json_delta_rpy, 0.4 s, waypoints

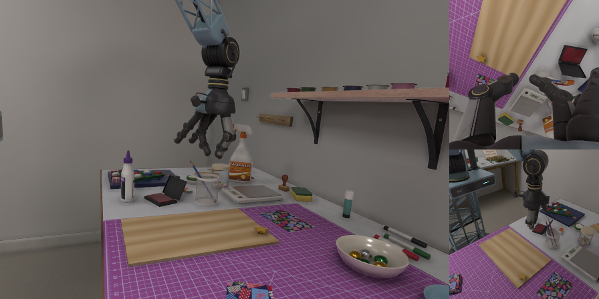R 701 45 216, -1 1 -100, -37 93 1, 21, tips 0 -23 176, 30 125 157, 0 21 179, -30 123 159. Camera 329 -695 344, 48 86 -15, 88 -48 7

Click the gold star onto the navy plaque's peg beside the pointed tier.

{"arm": {"position": {"x": 58.4, "y": -117.2, "z": -85.4}, "rotation": {"roll": -0.5, "pitch": -0.2, "yaw": 7.9}, "thumb": {"thumb_x": 0.0, "thumb_y": -0.6, "thumb_z": 0.0}, "index": {"index_x": 0.0, "index_y": -0.3, "index_z": -0.1}, "middle": {"middle_x": 0.0, "middle_y": 0.6, "middle_z": -0.3}, "ring": {"ring_x": 0.0, "ring_y": 2.4, "ring_z": -1.7}}}
